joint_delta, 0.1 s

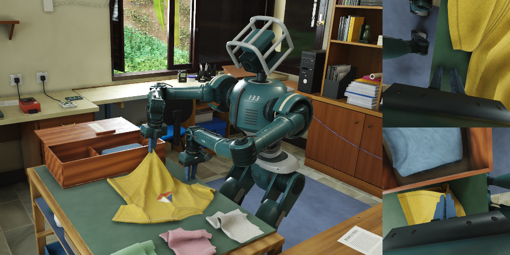R joints 84 46 -84 107 81 -100 -29, 446 -216 123, 3 -15 -99, -100 0 -3, 2. L joints 76 8 -95 103 74 -81 5, 340 -64 25, 0 -10 -100, 100 -1 0, 19. Torso joints 348. Base. Camera 1235 1148 764, -56 -76 -32, -81 58 3

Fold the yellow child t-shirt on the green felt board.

R498499503495499499496498 L490501491493488512496499 B500500500
